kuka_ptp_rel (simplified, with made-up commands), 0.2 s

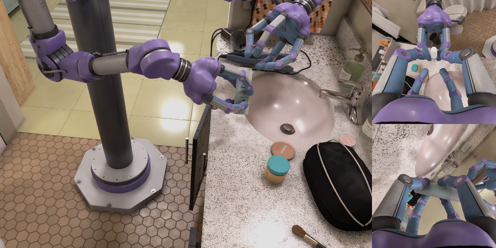R joints 0 0 114 49 -69 -4, 655 -142 115, 77 43 -46, 47 10 88, 33, tips 0 -27 178, 26 0 178, 0 26 178, -27 0 178. L joints 52 -9 51 109 -140 64, 664 -54 197, -29 -81 -51, -95 28 10, 51, tips 0 36 179, 36 0 179, 0 -35 178, -36 0 179. Camera 823 -828 674, -32 64 -70, 89 46 2

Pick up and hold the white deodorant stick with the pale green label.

R: GRIP(18.4)
L: PTP_REL {A1 -2.48, A2 -1.65, A3 2.61, A4 -3.11, A5 2.43, A6 -0.80}
L: GRIP(51.9)
